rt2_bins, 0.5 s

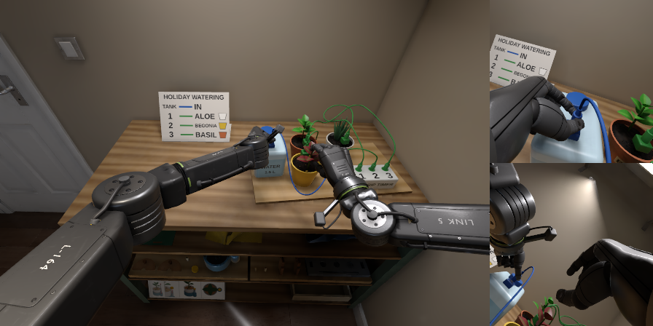R 529 -212 250, 85 4 -53, 51 19 84, 14, tips 13 21 104, 13 58 106, 5 37 62, -8 34 55, -18 33 50. L 714 -140 173, 45 -67 -59, -86 -50 -9, 1, tips 15 -31 104, 14 -50 105, 5 -37 53, -8 -35 47, -18 -35 43. Base. Head -5 43. Camera 134 -8 613, 73 -6 -68, -8 -100 0

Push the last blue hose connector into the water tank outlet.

0 128 128 128 128 128 128 210 128 128 128 128 128 128 128 128 128 128 128 128 128 128 128 128 129 127 128 127 128 255 127 129 128 128 128 128 128 128 128 128 128 128 128 128 128 128 128 128 128 128
